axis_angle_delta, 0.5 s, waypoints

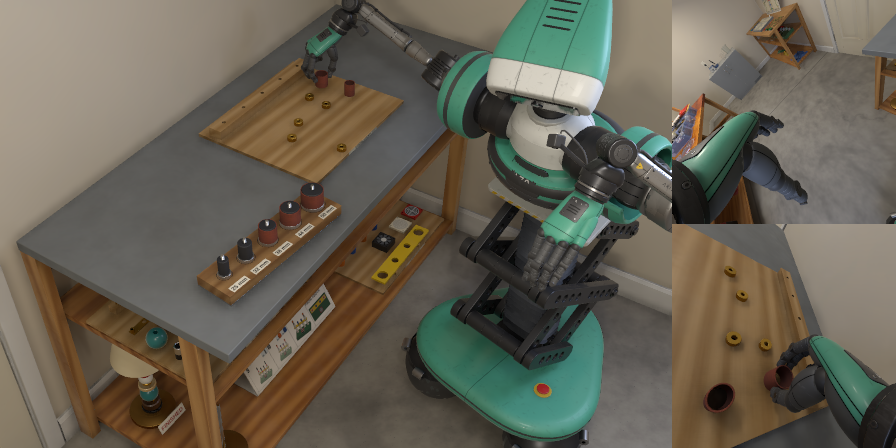R 44 -768 49, -1 -1 -100, 94 -34 -1, 30, tips 15 24 124, 23 68 125, 6 69 125, -10 40 60, -21 39 55. L 440 249 308, 0 0 -100, -100 0 0, 96, tips 15 12 123, 21 -106 124, 4 -106 125, -13 -107 122, -28 -104 102. Base. Camera 1440 750 1337, -52 -54 -67, -73 69 1

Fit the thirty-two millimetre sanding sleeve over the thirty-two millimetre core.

right position: 7.4 5.0 2.7; rotation: 0.14 0.54 0.83 0.3; gripper: 1.6; thumb: 0.1 1.1 -0.2; index: -0.1 -0.6 -0.2; middle: 0.0 -0.6 -0.2; ring: 0.0 0.1 -0.4; little: 0.0 0.1 -0.3
left position: 0.0 0.0 0.0
base: 0.0 0.0 0.0
